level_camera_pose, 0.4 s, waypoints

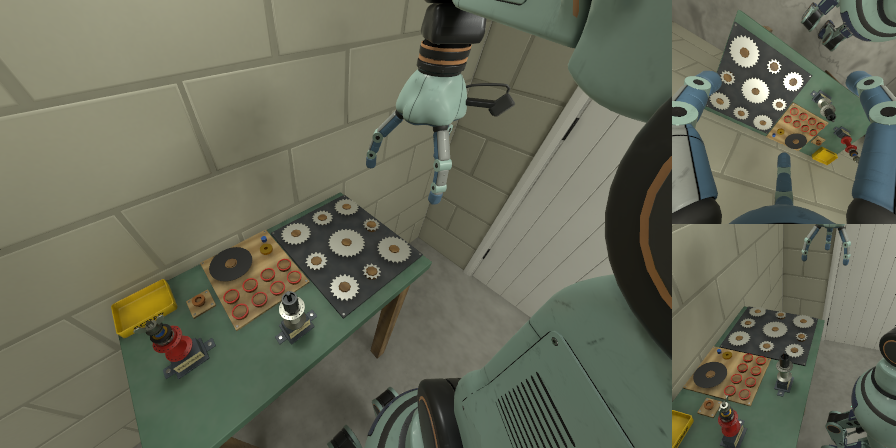R 135 246 376, 0 100 0, -75 0 -67, 133, tips 0 -75 147, 64 37 147, -64 37 147. Base. Camera 645, 0 71 70, 100 0 0
R534562344500600500425500433133t500500500i500500500m500500500 B500500500

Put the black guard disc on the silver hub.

R533562344500600500426500433113t500511502i485491502m515491502
